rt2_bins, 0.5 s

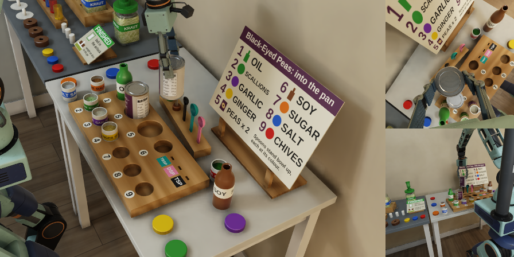R 552 25 238, 16 -13 -98, -65 -76 -1, 74. Base. Camera 21 -940 951, 41 64 -65, 86 -50 5

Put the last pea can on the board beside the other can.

0 74 119 72 127 127 115 133 128 128 128
